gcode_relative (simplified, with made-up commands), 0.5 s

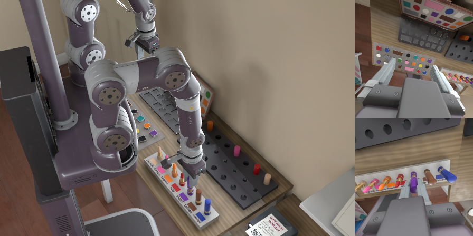R 291 -199 100, -1 0 -100, 27 -96 0, 20. L 294 275 254, 1 0 -100, 35 -94 0, 94. Base. Camera -28 -1000 1260, 23 67 -71, 94 -33 -1

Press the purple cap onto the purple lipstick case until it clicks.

T1 G91 G1 X-0.1 Y0.4 Z-14.6 A0.0 B0.0 C0.0 S0.0
